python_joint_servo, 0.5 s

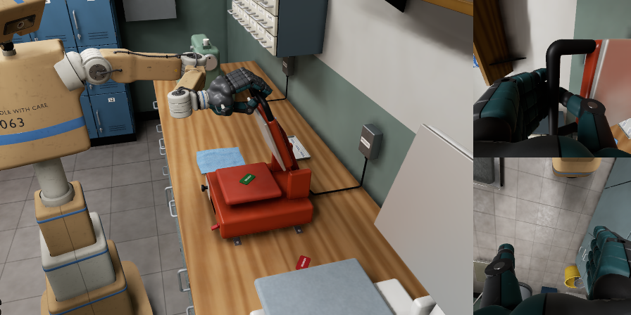R joints 55 16 60 18 -114 -81, 662 -241 214, 0 0 -100, 0 100 0, 156, tips 0 -96 181, 43 93 184, 14 93 184, -14 93 184, -43 93 184. L joints -4 81 124 -13 -112 88, 385 706 493, 18 98 4, 1 4 -100, 4, tips 0 15 177, 43 -15 182, 14 -15 182, -14 -15 182, -43 -15 182. Torso joints 690. Camera 1400 132 1002, -75 36 -55, 44 90 -1
right.servo_j([0.968, 0.274, 1.047, 0.313, -1.986, -1.418])
right.gripper.move(0.156)
right.move_thumb(0.000, -0.096, 0.181)
right.move_index(0.043, 0.093, 0.184)
right.move_middle(0.014, 0.093, 0.184)
right.move_ring(-0.014, 0.093, 0.184)
right.move_little(-0.043, 0.093, 0.184)
left.servo_j([-0.072, 1.416, 2.172, -0.228, -1.961, 1.532])
left.gripper.move(0.004)
left.move_thumb(0.000, 0.015, 0.177)
left.move_index(0.043, -0.015, 0.182)
left.move_middle(0.014, -0.015, 0.182)
left.move_ring(-0.014, -0.015, 0.182)
left.move_little(-0.043, -0.015, 0.182)
torso.move(0.690)

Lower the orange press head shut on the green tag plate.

right.servo_j([0.966, 0.272, 1.053, 0.311, -1.988, -1.417])
left.servo_j([-0.101, 1.071, 2.306, -0.662, -1.900, 1.271])
left.gripper.move(0.016)
left.move_thumb(0.000, 0.023, 0.181)
left.move_index(0.043, -0.018, 0.183)
left.move_middle(0.014, -0.018, 0.183)
left.move_ring(-0.014, -0.018, 0.183)
left.move_little(-0.043, -0.018, 0.183)
